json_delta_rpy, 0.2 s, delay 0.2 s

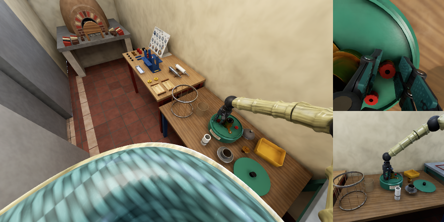R 788 52 818, 0 0 -100, 7 100 0, 33. Base. Camera 106 49 1621, 46 40 -79, 66 -75 0

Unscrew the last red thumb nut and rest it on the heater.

{"arm": {"position": {"x": 1.2, "y": 1.5, "z": -0.6}, "rotation": {"roll": -0.1, "pitch": 0.1, "yaw": -22.4}}}
